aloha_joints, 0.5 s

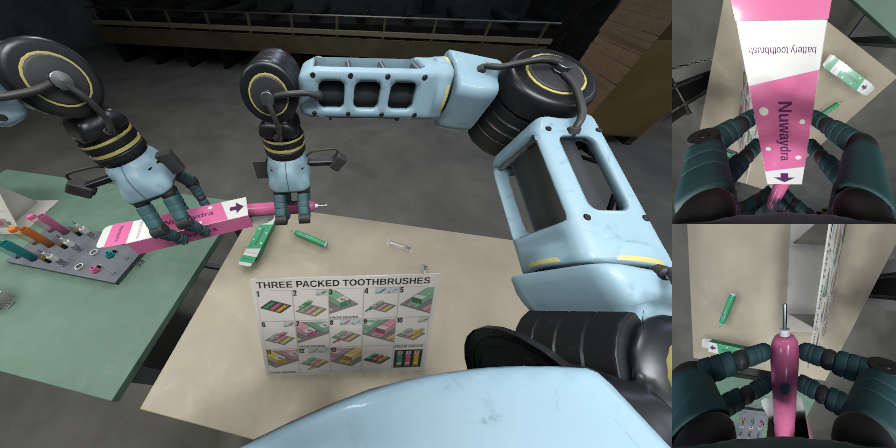R joints 110 28 -95 99 -69 92 87, 427 -58 1243, -5 1 -100, -96 27 5, 20, tips 19 -17 108, 19 19 108, -19 18 109, -19 -18 109. L joints 132 37 -120 100 -49 78 49, 450 120 1269, -6 -16 -98, 100 -3 -5, 46, tips 19 30 130, 19 -32 131, -19 -31 131, -19 31 131. Torso joints 872. Base. Head -20 50. Camera 126 -27 1567, 60 -22 -77, -34 -94 0
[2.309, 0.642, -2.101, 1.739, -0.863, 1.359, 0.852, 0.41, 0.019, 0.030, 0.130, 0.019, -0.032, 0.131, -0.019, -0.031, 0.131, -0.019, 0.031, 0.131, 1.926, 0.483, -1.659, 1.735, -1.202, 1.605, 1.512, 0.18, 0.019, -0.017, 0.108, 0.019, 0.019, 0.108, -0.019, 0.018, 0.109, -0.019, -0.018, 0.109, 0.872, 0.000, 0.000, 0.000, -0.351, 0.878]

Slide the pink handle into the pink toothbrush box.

[2.310, 0.643, -2.100, 1.740, -0.862, 1.359, 0.853, 0.28, 0.019, 0.022, 0.129, 0.019, -0.017, 0.128, -0.019, -0.017, 0.128, -0.019, 0.018, 0.128, 1.882, 0.275, -1.637, 1.485, -1.233, 1.621, 1.233, 0.05, 0.019, -0.013, 0.106, 0.019, 0.012, 0.105, -0.019, 0.012, 0.105, -0.019, -0.011, 0.105, 0.872, 0.000, 0.000, 0.000, -0.349, 0.877]
